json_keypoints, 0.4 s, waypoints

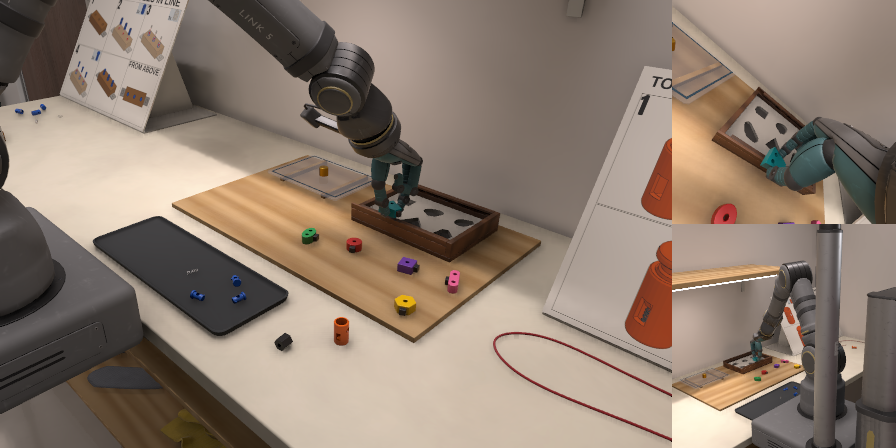R 520 -173 819, -2 2 -100, 98 -20 -3, 7, tips 13 26 104, 13 51 105, 6 38 54. Base. Camera -45 -607 1165, 64 61 -47, 70 -72 1
{"arm": {"points": [523.3, -175.2, 939.1, 507.4, -170.4, 819.5, 533.4, -175.6, 818.7], "thumb": [13.0, 25.6, 104.5], "index": [13.5, 51.5, 105.1], "middle": [5.7, 37.8, 53.5]}, "base": [0.0, 0.0, 0.000]}

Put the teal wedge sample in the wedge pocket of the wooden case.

{"arm": {"points": [569.7, -175.8, 933.1, 561.2, -170.9, 813.1, 578.6, -180.8, 813.1], "thumb": [14.0, 39.5, 100.5], "index": [15.5, 38.5, 101.1], "middle": [5.7, 38.1, 53.2]}, "base": [0.1, 0.0, 0.000]}
